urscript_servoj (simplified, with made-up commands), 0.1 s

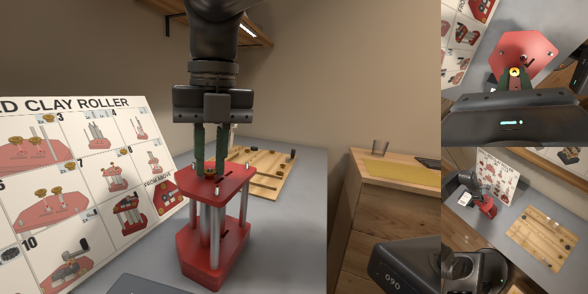R joints 9 28 85 -1 66 79, 515 -143 173, 0 -1 -100, -100 -3 0, 21. Torso joints 424. Base. Camera 561 150 291, -20 -94 -28, -98 19 4
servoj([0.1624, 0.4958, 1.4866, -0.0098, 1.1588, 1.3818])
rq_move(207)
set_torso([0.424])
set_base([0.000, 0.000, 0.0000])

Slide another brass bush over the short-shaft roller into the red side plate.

servoj([0.1625, 0.4985, 1.4907, -0.0102, 1.1521, 1.3816])
rq_move(255)
set_base([0.000, 0.000, 0.0001])
